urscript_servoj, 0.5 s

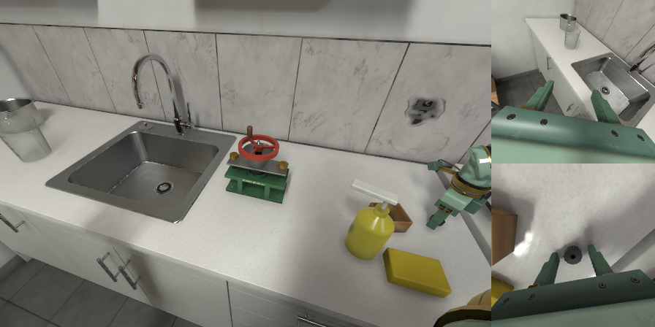R joints 99 105 -116 78 -108 79 -56, 225 -702 895, 1 0 -100, 8 -100 0, 55. L joints 52 46 -25 129 68 -116 -96, 545 286 1170, 86 7 -50, 9 -100 1, 72. Torso joints 349. Base. Head -28 38. Camera 138 -40 1398, 70 -36 -62, -46 -89 0
servoj([1.7313, 1.8395, -2.0217, 1.3574, -1.8856, 1.3799, -0.9691]) # right
rq_move(128) # right
servoj([0.9080, 0.7955, -0.4282, 2.2589, 1.1786, -2.0302, -1.6694]) # left
rq_move(89) # left
set_torso([0.349])
set_base([0.000, 0.000, 0.0000])
set_head([-0.4821, 0.6646])

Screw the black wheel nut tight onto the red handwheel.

servoj([1.7228, 1.8475, -1.9967, 1.3674, -1.8987, 1.3998, -0.9731]) # right
rq_move(202) # right
set_base([0.000, 0.000, 0.0002])
